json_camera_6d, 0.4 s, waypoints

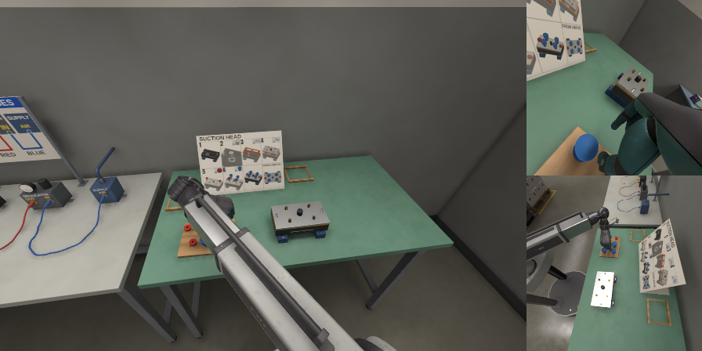R -151 160 837, 1 71 70, 98 -15 13, 21, tips 15 19 122, 16 73 123, 6 36 87, -9 31 78, -18 32 70. Base. Camera 1612, 0 -77 -63
{"arm": {"position": [-0.151, 0.160, 0.837], "rotation": [-0.200, -0.684, 0.702, 0.980, -0.149, 0.134], "gripper": 0.021, "thumb": [0.015, 0.019, 0.122], "index": [0.016, 0.073, 0.123], "middle": [0.006, 0.036, 0.087], "ring": [-0.009, 0.031, 0.078], "little": [-0.018, 0.032, 0.070]}, "base": [0.000, 0.000, 0.000]}

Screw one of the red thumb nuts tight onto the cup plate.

{"arm": {"position": [-0.292, 0.193, 0.849], "rotation": [-0.459, -0.567, 0.684, 0.888, -0.293, 0.354], "gripper": 0.019, "thumb": [0.015, 0.021, 0.122], "index": [0.015, 0.074, 0.123], "middle": [0.006, 0.036, 0.087], "ring": [-0.009, 0.031, 0.078], "little": [-0.018, 0.032, 0.070]}, "base": [0.000, 0.000, 0.000]}
